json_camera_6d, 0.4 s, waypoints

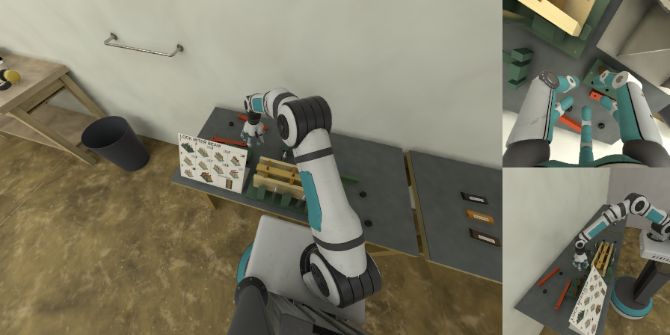R 11 -150 956, 0 51 86, -76 -56 33, 48, tips 0 -32 147, 31 -10 146, 19 26 147, -19 26 147, -30 -10 147. Base. Camera 949, 0 -50 -86
{"arm": {"position": [0.011, -0.150, 0.956], "rotation": [-0.652, 0.651, -0.389, -0.758, -0.562, 0.330], "gripper": 0.048, "thumb": [0.000, -0.032, 0.147], "index": [0.031, -0.010, 0.146], "middle": [0.019, 0.026, 0.147], "ring": [-0.019, 0.026, 0.147], "little": [-0.030, -0.010, 0.147]}, "base": [0.000, 0.000, 0.000]}

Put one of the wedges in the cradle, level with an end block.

{"arm": {"position": [-0.020, -0.153, 0.966], "rotation": [-0.176, 0.845, -0.504, -0.984, -0.155, 0.084], "gripper": 0.048, "thumb": [0.000, -0.032, 0.147], "index": [0.031, -0.010, 0.146], "middle": [0.019, 0.025, 0.147], "ring": [-0.019, 0.026, 0.147], "little": [-0.030, -0.010, 0.147]}, "base": [0.000, 0.000, 0.000]}
